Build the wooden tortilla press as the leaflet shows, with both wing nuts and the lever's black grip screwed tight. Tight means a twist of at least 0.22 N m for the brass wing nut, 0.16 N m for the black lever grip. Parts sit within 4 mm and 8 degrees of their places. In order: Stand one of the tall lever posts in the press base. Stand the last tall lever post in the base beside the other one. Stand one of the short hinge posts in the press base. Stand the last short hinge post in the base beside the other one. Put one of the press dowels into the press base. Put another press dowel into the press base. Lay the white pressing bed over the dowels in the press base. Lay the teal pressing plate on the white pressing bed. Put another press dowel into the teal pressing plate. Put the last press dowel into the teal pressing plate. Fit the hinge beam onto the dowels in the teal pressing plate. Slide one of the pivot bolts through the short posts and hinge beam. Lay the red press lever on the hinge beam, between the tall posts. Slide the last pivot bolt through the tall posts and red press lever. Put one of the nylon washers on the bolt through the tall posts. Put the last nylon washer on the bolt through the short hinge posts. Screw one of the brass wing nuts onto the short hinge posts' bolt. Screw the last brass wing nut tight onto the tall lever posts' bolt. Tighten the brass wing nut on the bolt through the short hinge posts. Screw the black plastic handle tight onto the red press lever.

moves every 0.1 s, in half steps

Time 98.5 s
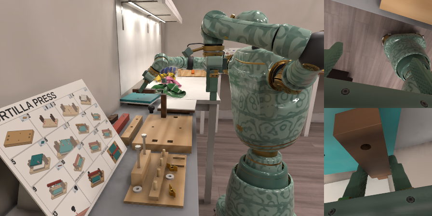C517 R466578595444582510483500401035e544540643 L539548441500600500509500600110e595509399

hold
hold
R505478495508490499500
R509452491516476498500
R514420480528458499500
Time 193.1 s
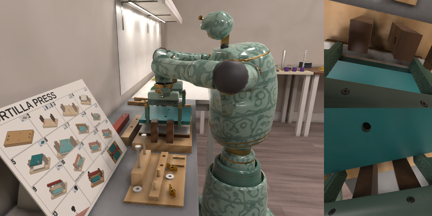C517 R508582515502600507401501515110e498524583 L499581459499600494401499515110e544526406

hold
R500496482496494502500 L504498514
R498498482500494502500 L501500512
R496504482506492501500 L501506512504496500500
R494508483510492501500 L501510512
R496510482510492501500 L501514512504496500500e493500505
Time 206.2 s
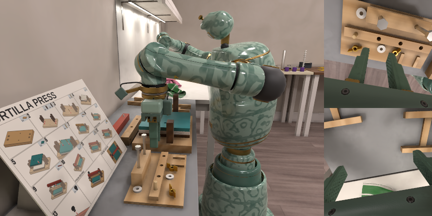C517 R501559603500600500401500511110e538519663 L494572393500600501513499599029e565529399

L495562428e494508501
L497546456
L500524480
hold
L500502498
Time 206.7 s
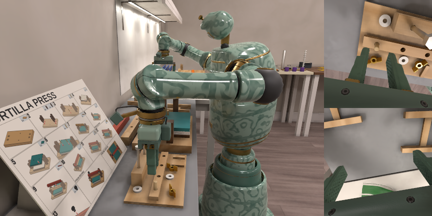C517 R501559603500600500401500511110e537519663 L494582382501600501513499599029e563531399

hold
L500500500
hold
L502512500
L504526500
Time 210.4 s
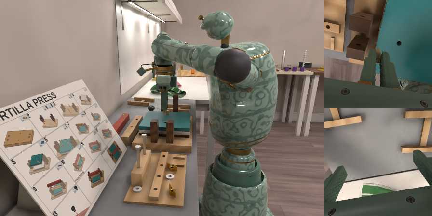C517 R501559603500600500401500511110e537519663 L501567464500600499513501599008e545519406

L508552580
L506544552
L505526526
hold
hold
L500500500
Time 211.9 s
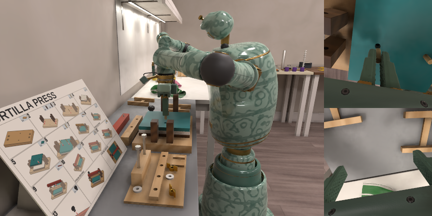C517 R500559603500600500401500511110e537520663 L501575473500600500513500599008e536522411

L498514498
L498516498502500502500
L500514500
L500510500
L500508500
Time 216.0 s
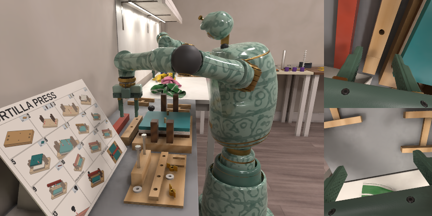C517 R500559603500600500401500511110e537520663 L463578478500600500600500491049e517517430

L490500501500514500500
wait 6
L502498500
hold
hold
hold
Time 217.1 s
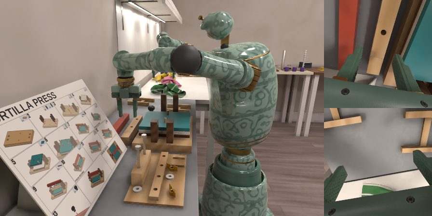C517 R500559603500600500401500511110e537520663 L463578478500600500599500488049e517517431

L503508512
L505520524
L505534540
L506544548
L507548543
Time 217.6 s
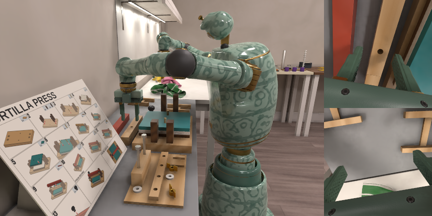C517 R500559603500600500401500511110e537520663 L464586486501600500599499488049e513520435

L504544530
L502538516
L503534506
L502534500
L500530500
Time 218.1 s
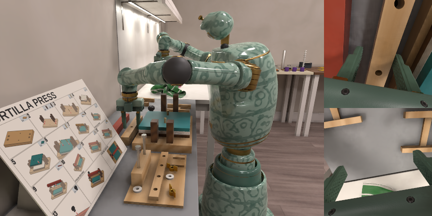C517 R500559603500600500401500511110e537520663 L464596489501600500599499488049e511526437

L502524500
L502514500500500502500
L502506498
L500502500
hold
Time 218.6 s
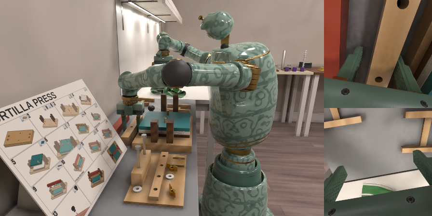C517 R501559603500600500401500511110e537520663 L464599489500600500599500488049e510528437

hold
L508498499500500500460
L514498498500500500460
L512498499500500500460
L506498499500500500490
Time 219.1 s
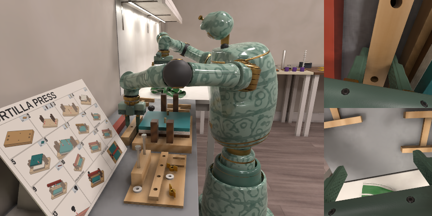C517 R500559603500600500401500511110e537520663 L466599489500600500599500488031e511528436

L502498500500500500490
L502498500500500500490
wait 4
L500484500
L500468500
L502442498
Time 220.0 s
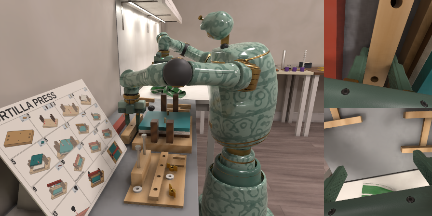C517 R500559603500600500401500511110e537520663 L466597489500600500599500488032e511527436

L507420495
L519404490
L534402482
L557418469
L581440456
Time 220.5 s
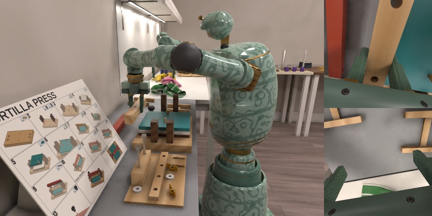C517 R500559603500600500401500511110e537520663 L473574485499600500599501488032e519515429

L598462444
L605478439
L607486438498500496500e584500433
L602488443e585506439
L583490455e569512455
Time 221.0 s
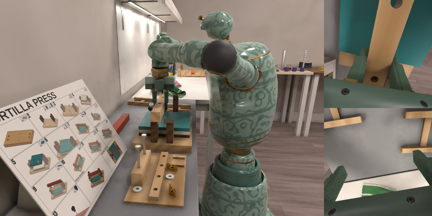C517 R500559603500600500401500511110e537520663 L499568470499600500599501488032e540514411

L557492469e551510470
L528496484
L509498495
L502498500
hold
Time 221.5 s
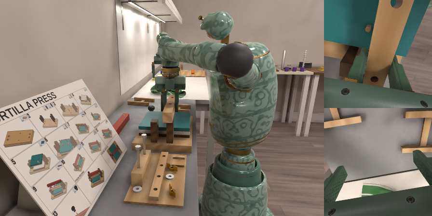C517 R500559603500600500401500511110e537520663 L506567466500600500599500488032e547516407

L500498502
L497500512500500496500
L493502525499500492500
L487506544499500488500
L483510555500500484500
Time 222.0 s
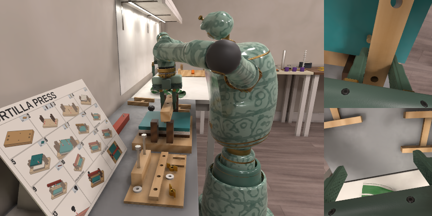C517 R501559603500600500401500511110e537520663 L504569473507600499599492488032e540513411

L484514548500500484500
L488516534501500490500
L492514517500500498500
L495510507501500506500
L498508502502500514500
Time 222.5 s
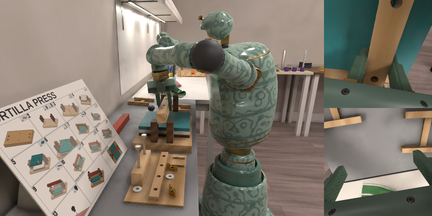C517 R500559603500600500401500511110e537520663 L501572479512599499598488488032e530513418

L502508500502500518500
L504508498502500516500
L504510500502502514500
L504510500
L502508500500500504500
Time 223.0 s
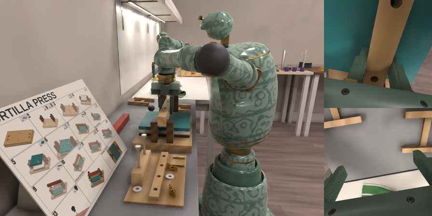C517 R500559603500600500401500511110e537520663 L502576479499600500599501487032e533516415

L502508500
L502508500
L500506500
L500504500
hold
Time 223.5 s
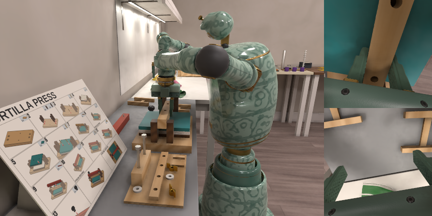C517 R500559603500600500401500511110e537520663 L502578479499600500599501487032e533517414

hold
hold
L502502500
L502508500
L502514500
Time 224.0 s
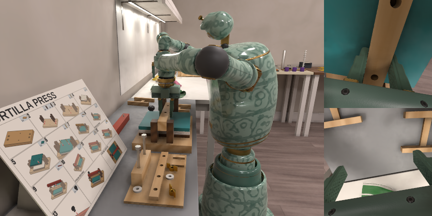C517 R500559603500600500401500511110e537520663 L502579479499600500599501487032e533517414

L502516502
L500514502
L500510500502500500518
hold
L500506500500500500500
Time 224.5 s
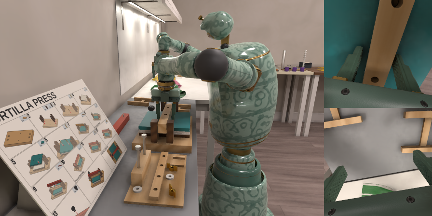C517 R500559603500600500401500511110e537520663 L502582479499600501599501487050e533519414

hold
hold
L502498500
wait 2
L500496500
L500486500
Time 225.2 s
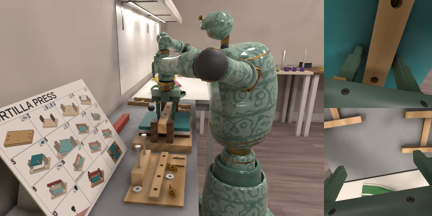C517 R501559603500600500401500511110e537520663 L502582479499600500599501487050e533519414

L500472500
L498444502504502500500
L494416503510506501500
L489392505528512499500
L481382508548516498500e545494474
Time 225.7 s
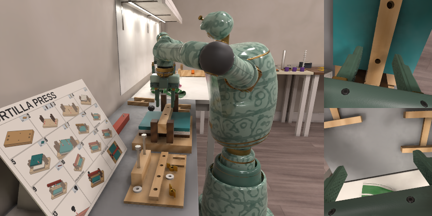C517 R501559603500600500401500511110e537520663 L500565480500599510598502483050e537514412

L472388501566516498500e550518466
L467404490576514497480e546538464
L464426468582504498500e552556461
L461446448582492498500e558560463
L460470422582480498500e568562465
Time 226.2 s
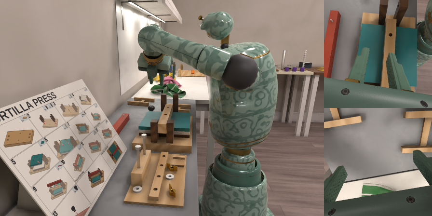C517 R501559603500600500401500511110e537520663 L492542474503572570597514482030e551524403

L460492402578470498500
L465518383570460497500
L472540372562454496500
L484558369552452498500
L494570372542450499500
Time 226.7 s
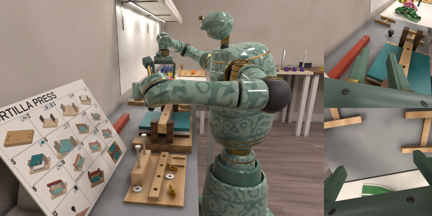C517 R500559603500600500401500511110e537520663 L484548444473520594596512525030e571537397

L505580380532452498500
L513584392524456497500
L518586403516460498500
L522582415512464499500
L518564437510472499500
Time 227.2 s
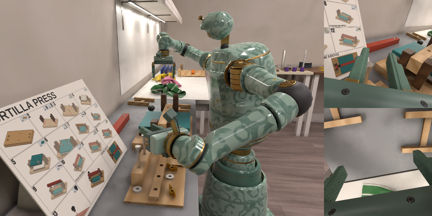C517 R501559603500600500401500511110e537520663 L488569416439502579579502561030e582539397

L513544458506482497500
L507522479502490498500
hold
L500500502500500500500
hold
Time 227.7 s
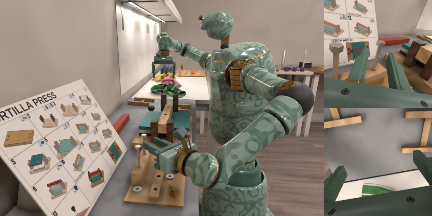C517 R501559603500600500401500511110e537520663 L490575410432500573573500568030e583539397

L498500502
L495506509
L488512518
L480516531
L474516535
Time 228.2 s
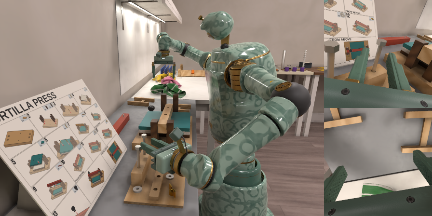C517 R501559603500600500401500511110e537520663 L487578414432500574574500568030e580540397

L477512529
L484504520
L493500509
hold
hold
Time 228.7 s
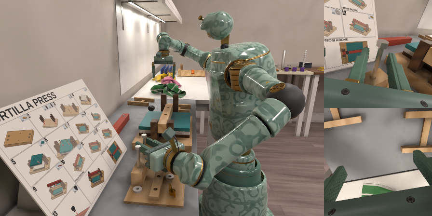C517 R501559603500600500401500511110e537520663 L483579418432500574574500568030e578540397

L500500500500500500470
hold
hold
hold
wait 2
L502486502
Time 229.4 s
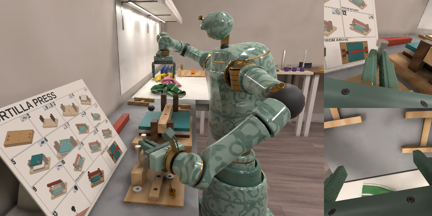C517 R501559603500600500401500511110e537520663 L483579418432500574574500568006e577540397

L502468502
L502446502
L500432502500502498500
L499436510496502486500
L496454519489500473500
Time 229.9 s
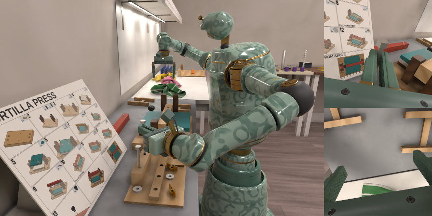C517 R501559603500600500401500511110e537520663 L483567419433504574574498567006e584538397

L493480527478496454500
L492502533472494439500
L492514537467490431500
L494518537465486430500
L496518533463480430500
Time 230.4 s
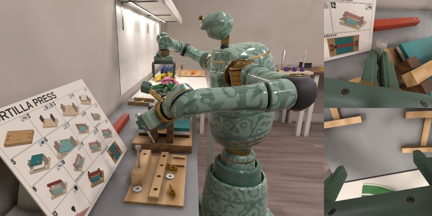C517 R501559603500600500401500511110e537520663 L481567428444555562563479575006e583534397

L495518529459476430500
L495516529456474435500
L497514529454470437500
L497510527452468439500
L499506526453470445500e372488538
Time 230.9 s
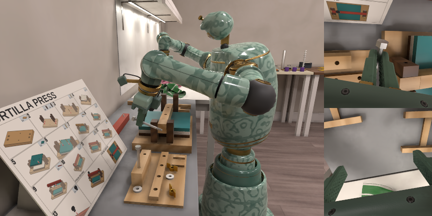C517 R501559603500600500401500511110e537520663 L480571435478595522528484595006e557538400

L501502522461476459500
L502500516472484471500
L503500508486492484500
hold
hold
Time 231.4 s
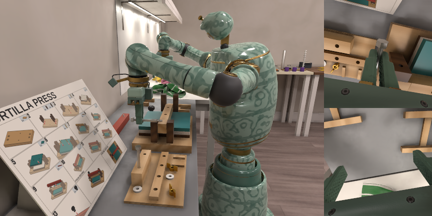C517 R500559603500600500401500511110e537520663 L479571439499600500513500599006e541534406

L489500511500500500500
L475502527
L457508544498498500500
L448512555
L456522552
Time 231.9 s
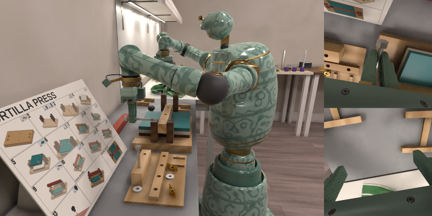C517 R500559603500600500401500511110e537520663 L471573447500600500512500599006e532535412

L471532544
L492538529500500500500
L504534518
L513522508
L516508502
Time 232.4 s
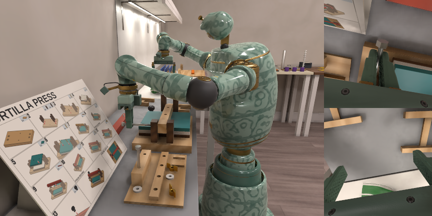C517 R500559603500600500401500511110e537520663 L469581454500600499512501599006e527539416

L516502500
L512500499
hold
hold
L502498500
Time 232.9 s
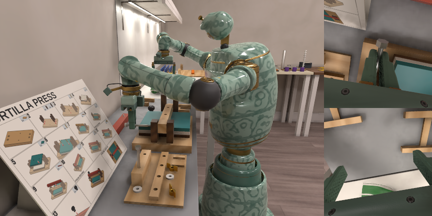C517 R500559603500600500401500511110e537520663 L471582454500600499512501599006e529540414

hold
hold
L508498499
L518498496
L526498495
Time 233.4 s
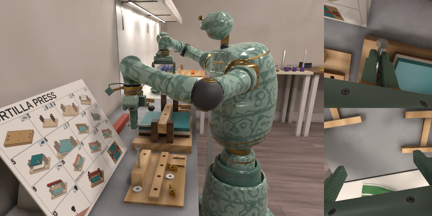C517 R500559603500600500401500511110e537520663 L473581453499600499512501599006e530540413

L528500495
L522500497
L514498498
L508498499
L504498500
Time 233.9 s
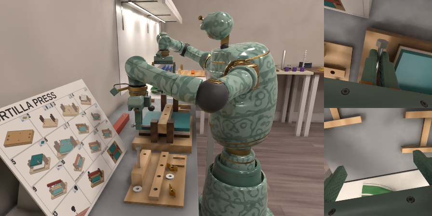C517 R500559603500600500401500511110e537520663 L477582453499600499512501599006e534540411

hold
hold
L508498499
L516498498
L524496499
L528496499
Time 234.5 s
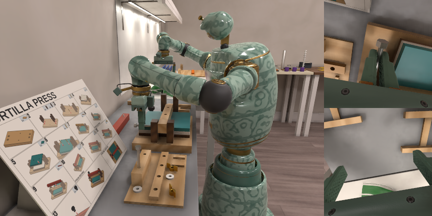C517 R500559603500600500401500511110e537520663 L480581453499600499512501599006e536540410

L530498498
L526498497
L518498498
L512496499
L506496501500500498500
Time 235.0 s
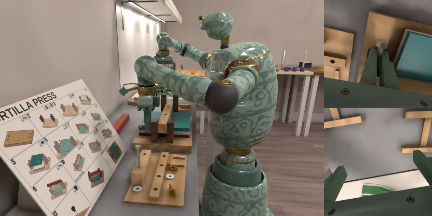C517 R500559603500600500401500511110e537520663 L485581452499600499512501599006e539540407

hold
L502498500
hold
hold
L502500500500500500520
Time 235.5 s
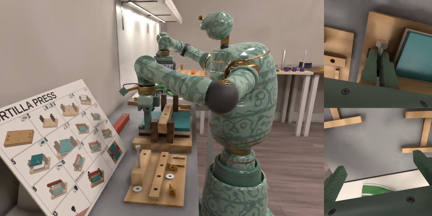C517 R500559603500600500401500511110e537520663 L485581452500600499512501599006e539540407

hold
L500498500
L500498500
hold
hold
L500498500
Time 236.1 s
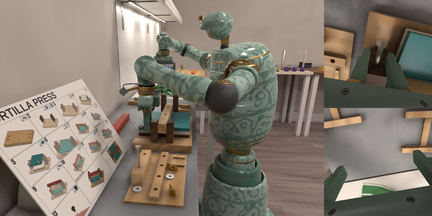C517 R501559603500600500401500511110e537520663 L485581452500600499512501599026e539540407

L490500501
L478500505
L461500507
L450500506
L454500506
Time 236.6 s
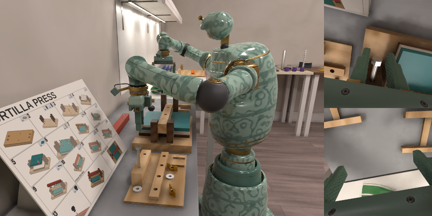C517 R501559603500600500401500511110e537520663 L478581453500600499512501599026e534540411

L470500506
L488500503
hold
L500498500
L500498500500500502474
hold
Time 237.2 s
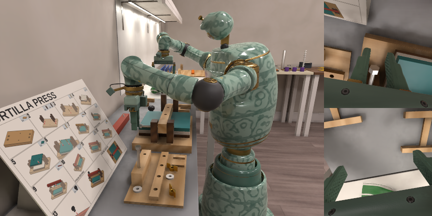C517 R500559603500600500401500511110e537520663 L473582454499600499512501599012e531540413

L500500500500500500500
hold
hold
L504498500
L510498499
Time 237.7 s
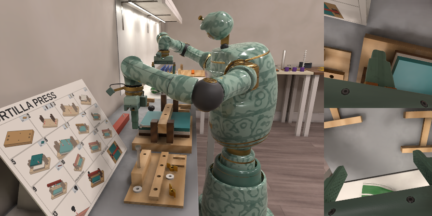C517 R500559603500600500401500511110e537520663 L473582454499600499512501599000e531540413

L520498498
L528500497
L534500496
L536498496
L532498494
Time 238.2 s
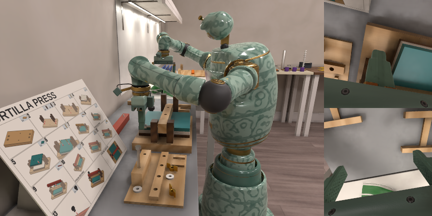C517 R500559603500600500401500511110e537520663 L480582453499600499512501599000e536540409

L528498495
L520500498
L512500499
hold
hold
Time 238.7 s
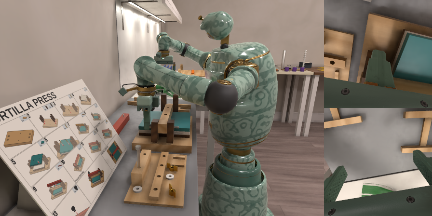C517 R500559603500600500401500511110e537520663 L484582452499600499512501599000e539540407

hold
L496494502
L490484503
L486462502
L486444502
L490446501
